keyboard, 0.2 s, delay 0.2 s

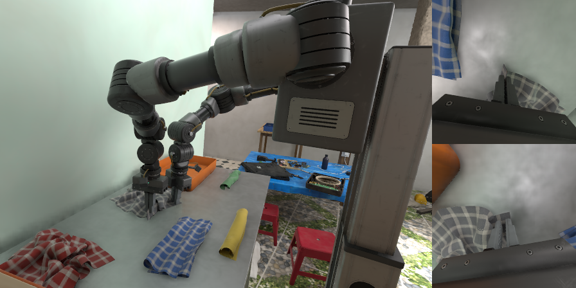R -130 437 869, -8 99 7, 74 11 -67, 9. L -200 414 746, 0 100 1, -98 0 21, 2. Base. Camera 452, 2 21 98, 100 -8 0

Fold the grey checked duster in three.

R> z5 L> x2
